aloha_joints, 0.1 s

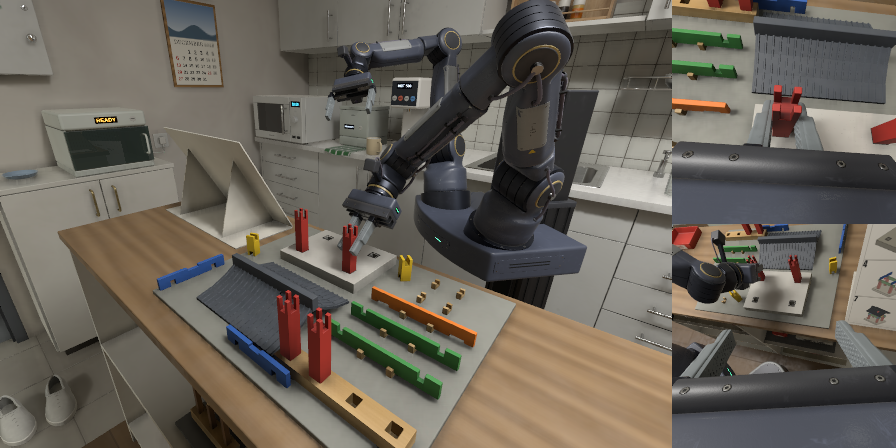R joints -33 -4 -25 105 25 59 123, 410 -109 1202, 29 70 -65, 83 -53 -19, 110. L joints 17 33 35 127 71 -70 130, 478 257 969, 59 48 -65, 64 -77 0, 21. Torso joints 527. Base. Camera 610 846 1269, -16 -91 -38, -99 17 1
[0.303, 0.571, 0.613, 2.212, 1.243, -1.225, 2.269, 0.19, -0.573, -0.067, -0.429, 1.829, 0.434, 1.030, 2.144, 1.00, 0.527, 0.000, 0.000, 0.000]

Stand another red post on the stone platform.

[0.304, 0.570, 0.613, 2.212, 1.245, -1.221, 2.269, 0.34, -0.573, -0.066, -0.429, 1.829, 0.433, 1.030, 2.144, 1.00, 0.527, 0.000, 0.000, 0.000]
